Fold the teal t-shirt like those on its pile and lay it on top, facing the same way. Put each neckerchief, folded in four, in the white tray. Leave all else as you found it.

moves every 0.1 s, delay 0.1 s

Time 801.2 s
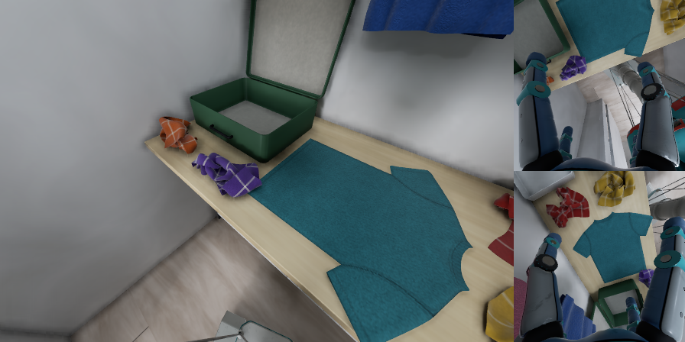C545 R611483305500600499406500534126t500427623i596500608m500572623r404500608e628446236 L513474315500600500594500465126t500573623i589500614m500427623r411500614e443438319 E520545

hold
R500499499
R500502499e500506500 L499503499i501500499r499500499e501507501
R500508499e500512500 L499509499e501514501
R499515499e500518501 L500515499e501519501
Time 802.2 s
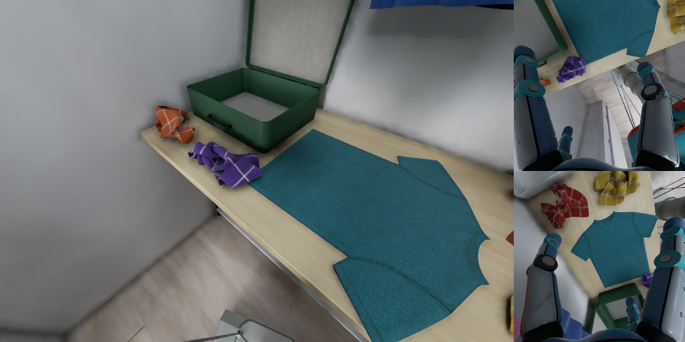C545 R611485305500600499406500534126t500427623i596500608m500572623r404500608e628447236 L513476315500600500594500465126t500573623i596500608m500427623r404500608e443440320 E520545

R500518498e501521500 L499519499e500521501
R500518499e500520500 L499518499e500520501
R500516499e500519501 L500516499e501519500
R500517499e500520501 L500517499e501521500
R499520499e500522500 L500520499e501523501
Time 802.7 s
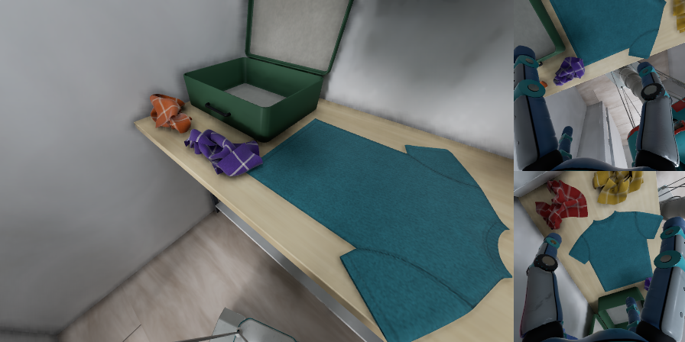C545 R612485305500600500406500534126t500427623i596500608m500572623r404500608e629447236 L513476315500600500594500465126t500573623i596500608m500427623r404500608e443440320 E520545

R499521499e501523500 L499521499e500524501
R500520499e501523501 L499521499e500523501
R500519499e501523501 L500519499e501522501
R499518499e501521501 L500518499e501521501
R499517499e501520501 L500517499e500520501
